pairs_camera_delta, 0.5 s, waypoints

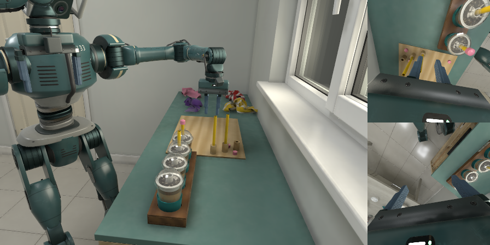R -327 -99 632, -1 93 36, 70 -25 67, 110. L 109 -45 975, -3 93 36, -99 -7 11, 32. Base. Camera 530, 1 -93 -36

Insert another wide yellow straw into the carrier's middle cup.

R: position x=+0 y=+0 z=+0 | L: position x=+79 y=-22 z=+75 rotation rx=+0.2 ry=+0.0 rz=-0.2 | base forward=+0 left=+0 turn_left=+0.0
